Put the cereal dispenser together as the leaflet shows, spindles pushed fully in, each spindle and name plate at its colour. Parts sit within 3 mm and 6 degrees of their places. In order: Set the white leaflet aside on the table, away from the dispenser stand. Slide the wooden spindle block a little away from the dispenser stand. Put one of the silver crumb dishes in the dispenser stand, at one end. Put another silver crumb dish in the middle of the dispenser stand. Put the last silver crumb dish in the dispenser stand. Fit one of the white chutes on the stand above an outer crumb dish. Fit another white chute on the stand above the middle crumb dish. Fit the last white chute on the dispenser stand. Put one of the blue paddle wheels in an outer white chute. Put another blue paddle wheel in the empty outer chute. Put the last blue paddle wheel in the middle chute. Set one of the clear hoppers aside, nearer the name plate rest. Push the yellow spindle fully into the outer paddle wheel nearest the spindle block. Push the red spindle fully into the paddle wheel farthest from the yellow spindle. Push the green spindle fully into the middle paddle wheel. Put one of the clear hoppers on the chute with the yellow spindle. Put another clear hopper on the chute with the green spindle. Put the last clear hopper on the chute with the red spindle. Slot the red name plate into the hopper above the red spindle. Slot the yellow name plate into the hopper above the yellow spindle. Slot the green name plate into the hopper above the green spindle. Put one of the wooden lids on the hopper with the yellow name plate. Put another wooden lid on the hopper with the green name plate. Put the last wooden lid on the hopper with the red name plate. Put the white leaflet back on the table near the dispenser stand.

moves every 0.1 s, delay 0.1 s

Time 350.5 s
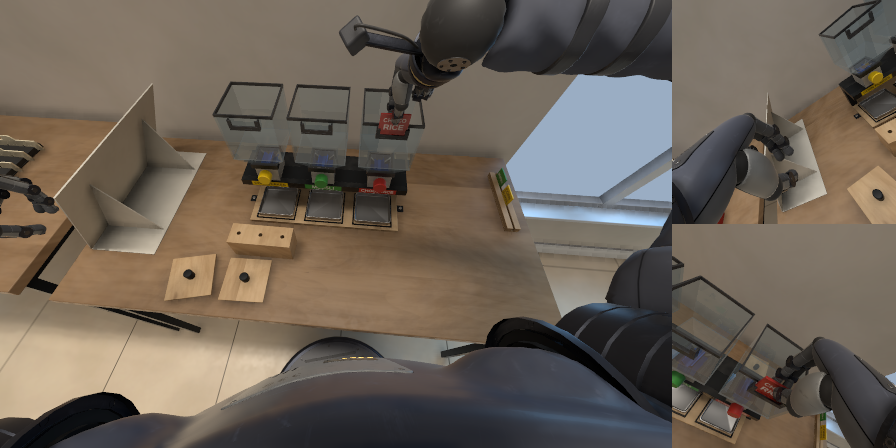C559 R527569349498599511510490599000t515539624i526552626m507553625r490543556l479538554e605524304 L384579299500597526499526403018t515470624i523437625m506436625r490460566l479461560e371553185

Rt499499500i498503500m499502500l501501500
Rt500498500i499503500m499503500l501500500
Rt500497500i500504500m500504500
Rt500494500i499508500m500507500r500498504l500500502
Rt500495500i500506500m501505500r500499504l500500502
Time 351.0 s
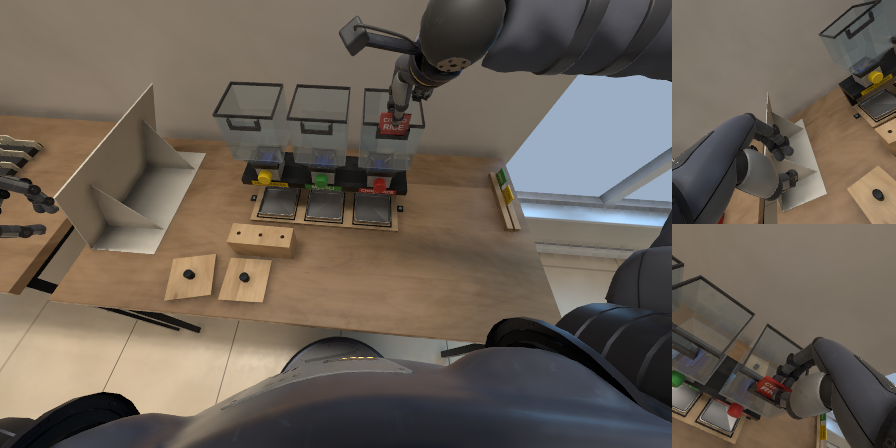C559 R527569349498599510510490599008t514535624i523558626m505559625r490542557l479538554e605524304 L384579299500597526499526403018t515470624i523437625m506436625r490460566l479461560e371553185

Rt501497500r500498507l500501504
hold
R501499500r500499505l500501503
R501497500r500500502
R500493500r500500502
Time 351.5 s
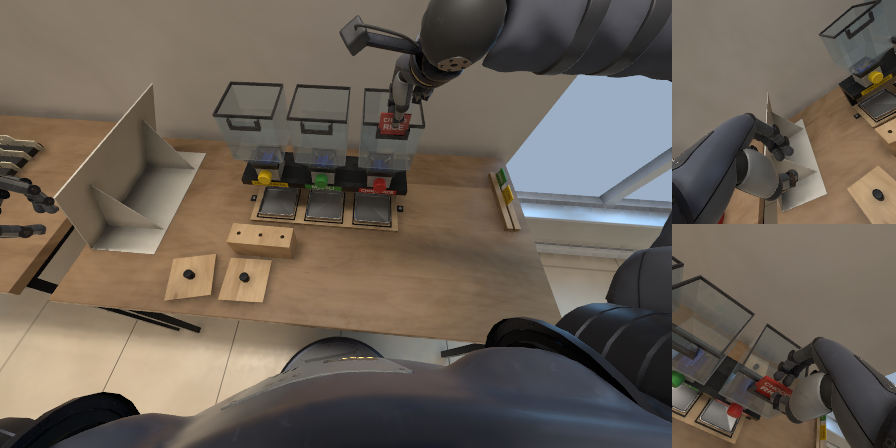C559 R527569349498599510510490599014t515532624i523562626m506561625r490540564l479539559e605524304 L384579299500597526499526403018t515470624i523437625m506436625r490460566l479461560e371553185

R500489500
R500486500
R500485500r500500501e499491497
R500487499
R500492499
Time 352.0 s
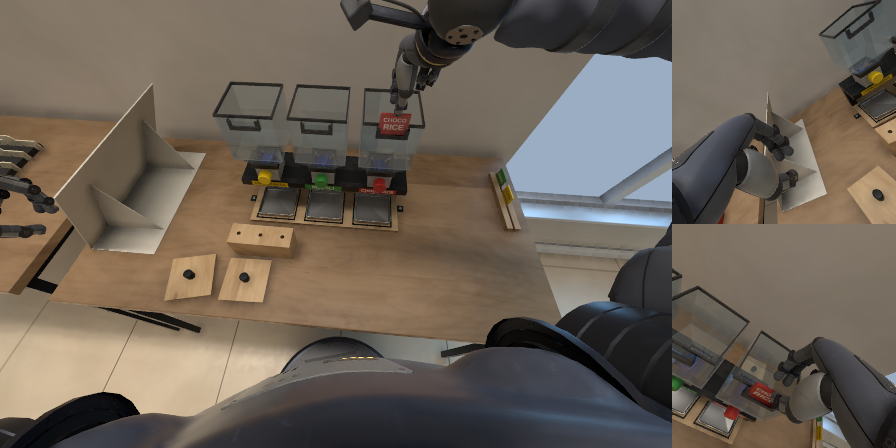C559 R527563349498599511510490599014t515532624i523562626m506561625r490540566l478539559e605521303 L384579299500597526499526403018t515470624i523437625m506436625r490460566l479461560e371553185

hold
hold
hold
hold
R505498501499502500500t500496500i500504499m500504500
R512495503499505500500
